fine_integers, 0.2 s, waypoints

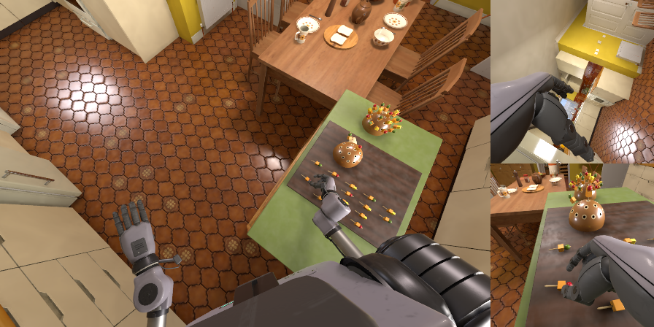R 255 -395 53, 52 24 -82, 17 -97 -17, 14, tips 15 26 124, 22 67 125, 5 44 74, -11 40 66, -27 38 59. L 331 315 261, 68 42 -61, -73 29 -62, 96, tips 15 12 123, 26 -105 124, 5 -106 125, -16 -106 122, -40 -102 103. Base. Camera 209 -19 840, 29 -11 -95, -35 -94 0
25483,-39456,5280,-28038,-1717,-8245,1432,1458,2616,12388,2229,6738,12534,500,4358,7429,-1127,3979,6621,-2707,3769,5914,33089,31462,26057,-14733,16709,-1882,9600,1503,1197,12309,2592,-10545,12443,500,-10621,12529,-1612,-10634,12168,-3973,-10204,10318,0,0,0

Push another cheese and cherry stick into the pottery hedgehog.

25763,-39130,4028,-28042,-1729,-8228,1427,1441,2665,12392,2201,6694,12531,500,4365,7388,-1140,3980,6592,-2708,3763,5914,33083,31476,26062,-14731,16711,-1881,9600,1500,1194,12310,2592,-10540,12445,500,-10616,12531,-1612,-10633,12168,-3972,-10201,10319,-13,6,-4
